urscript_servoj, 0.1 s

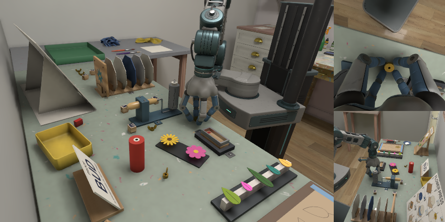R joints 46 -104 18 106 0 57 -19, 372 197 18, 0 0 -100, 22 98 -1, 34, tips 0 -28 157, 27 0 157, 0 25 157, -25 0 157. Torso joints 458. Camera 688 820 411, -27 -84 -48, -96 28 4
servoj([0.8004, -1.8150, 0.3126, 1.8451, 0.0000, 0.9895, -0.3337])
rq_move(202)
set_thumb([0.000, -0.028, 0.157])
set_index([0.027, 0.000, 0.157])
set_middle([0.000, 0.025, 0.157])
set_ring([-0.025, 0.000, 0.157])
set_torso([0.458])

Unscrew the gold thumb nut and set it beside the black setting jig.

servoj([0.7944, -1.8099, 0.2927, 1.8353, 0.0002, 1.0194, -0.3330])
rq_move(182)
set_thumb([0.000, -0.031, 0.157])
set_index([0.031, 0.000, 0.157])
set_middle([0.000, 0.035, 0.157])
set_ring([-0.033, 0.000, 0.157])
